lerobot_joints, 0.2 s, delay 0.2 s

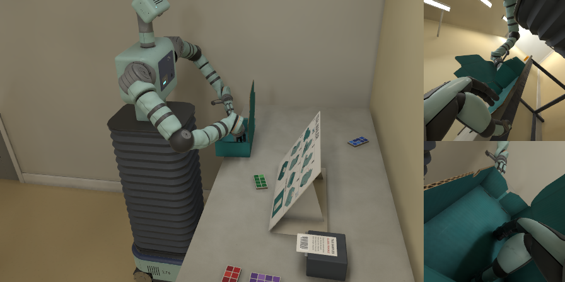R joints 44 34 -62 95 84 -58 -13, 394 -17 14, 3 2 -100, 10 99 2, 76, tips 13 -6 104, 18 83 105, 4 82 106. L joints 2 72 -52 88 -12 63 17, 285 306 3, 29 -61 -73, -31 66 -68, 38, tips 13 -14 104, 18 -65 105, 4 -64 105. Torso joints 347. Base. Camera 688 -1529 922, -24 84 -49, 97 23 -7
{"right_j1.pos": 43.6, "right_j2.pos": 34.1, "right_j3.pos": -61.6, "right_j4.pos": 95.1, "right_j5.pos": 83.7, "right_j6.pos": -58.3, "right_j7.pos": -12.7, "right_grip.pos": 94, "right_thumb_x.pos": 12.8, "right_thumb_y.pos": -5.6, "right_thumb_z.pos": 104.5, "right_index_x.pos": 17.9, "right_index_y.pos": 83.2, "right_index_z.pos": 105.5, "right_middle_x.pos": 3.7, "right_middle_y.pos": 82.3, "right_middle_z.pos": 105.6, "left_j1.pos": 2.0, "left_j2.pos": 71.9, "left_j3.pos": -52.0, "left_j4.pos": 88.2, "left_j5.pos": -12.4, "left_j6.pos": 63.3, "left_j7.pos": 17.4, "left_grip.pos": 47, "left_thumb_x.pos": 12.9, "left_thumb_y.pos": -14.0, "left_thumb_z.pos": 104.1, "left_index_x.pos": 18.0, "left_index_y.pos": -64.8, "left_index_z.pos": 105.4, "left_middle_x.pos": 3.6, "left_middle_y.pos": -64.3, "left_middle_z.pos": 105.0, "t1.pos": 347.1, "forward.pos": 0.0, "left.pos": 0.0, "turn_left.pos": 0.0}

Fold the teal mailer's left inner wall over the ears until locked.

{"right_j1.pos": 43.9, "right_j2.pos": 31.7, "right_j3.pos": -62.6, "right_j4.pos": 92.6, "right_j5.pos": 82.5, "right_j6.pos": -58.6, "right_j7.pos": -12.4, "right_grip.pos": 89, "right_thumb_x.pos": 12.7, "right_thumb_y.pos": 1.4, "right_thumb_z.pos": 105.6, "right_index_x.pos": 17.5, "right_index_y.pos": 79.3, "right_index_z.pos": 105.9, "right_middle_x.pos": 3.0, "right_middle_y.pos": 85.9, "right_middle_z.pos": 105.4, "left_j1.pos": 2.4, "left_j2.pos": 72.1, "left_j3.pos": -52.1, "left_j4.pos": 86.3, "left_j5.pos": -13.1, "left_j6.pos": 65.6, "left_j7.pos": 17.3, "left_grip.pos": 47, "left_thumb_x.pos": 13.1, "left_thumb_y.pos": -13.8, "left_thumb_z.pos": 104.1, "left_index_x.pos": 18.0, "left_index_y.pos": -64.4, "left_index_z.pos": 105.9, "left_middle_x.pos": 3.6, "left_middle_y.pos": -63.8, "left_middle_z.pos": 105.0, "t1.pos": 346.4, "forward.pos": 0.0, "left.pos": -9.3, "turn_left.pos": 0.0}
